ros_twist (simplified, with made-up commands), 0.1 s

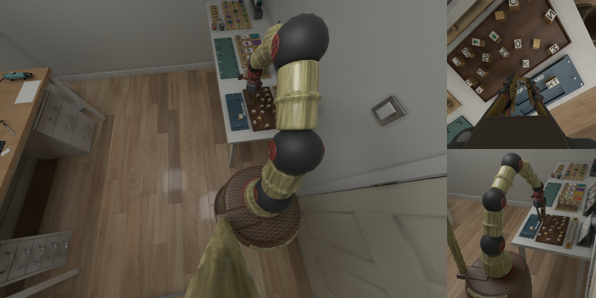R 606 -149 91, -1 -7 -100, -77 63 -4, 21. Base. Camera 33 176 869, 35 -9 -93, -25 -97 0

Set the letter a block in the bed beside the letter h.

twist: {linear: {x: -0.016, y: 0.055, z: 0.004}, angular: {x: -0.09, y: 0.14, z: 1.46}}
gripper: {position: 0.012}
cmd_vel: {linear: {x: 0.000, y: 0.000}, angular: {z: 0.00}}
